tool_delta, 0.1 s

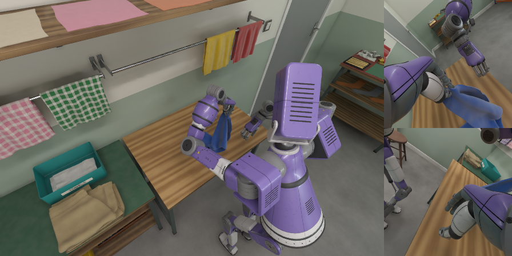R 390 940 756, 0 100 0, -84 0 -54, 41, tips 14 19 124, 21 75 125, 4 75 125, -13 75 122. L 221 772 786, 0 100 0, -82 0 -58, 0, tips 12 -44 122, 22 -55 126, 3 -56 126, -13 -48 122. Base. Camera 1052, 2 75 66, 100 -2 0

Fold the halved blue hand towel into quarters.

R500500500500500500499t500501500i500500500m500499500r500500500 L500500500t508470483i497523489m502513494r500500500
